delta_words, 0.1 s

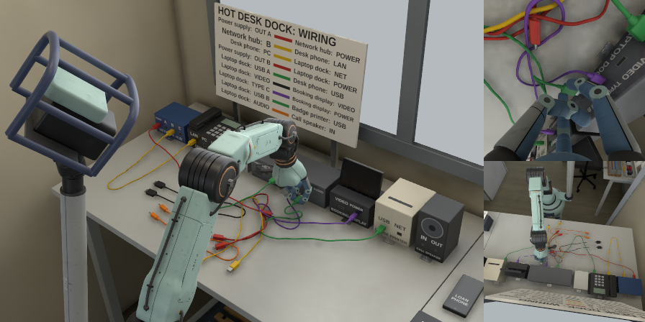R 78 1133 1388, 16 98 10, 67 -19 72, 22, tips 0 28 102, 13 5 148, -14 5 148. Base. Camera 1179, -4 58 81, 100 7 0

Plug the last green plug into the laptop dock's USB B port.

R right 6 down 1 away 8 tipaway 0 close 15t500500500i478498489m521496490
